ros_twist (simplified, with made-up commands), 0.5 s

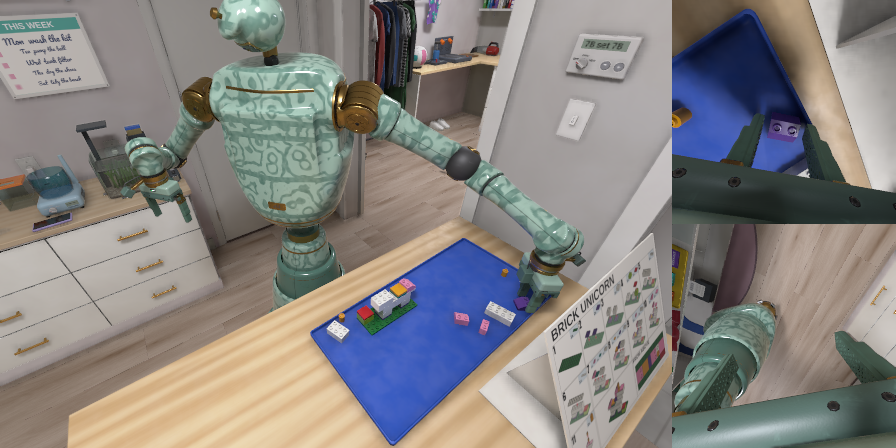R 241 -336 148, -3 0 -100, 0 -100 0, 110. L 173 718 29, 1 1 -100, 98 22 1, 45. Base. Camera 826 426 686, -76 -27 -60, -32 95 -3

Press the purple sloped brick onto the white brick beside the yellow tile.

right_twist: {linear: {x: 0.000, y: 0.000, z: 0.000}, angular: {x: 0.00, y: 0.00, z: 0.00}}
right_gripper: {position: 0.110}
left_twist: {linear: {x: -0.001, y: 0.001, z: -0.001}, angular: {x: 0.01, y: 0.00, z: 0.00}}
left_gripper: {position: 0.000}
cmd_vel: {linear: {x: 0.000, y: 0.000}, angular: {z: 0.000}}
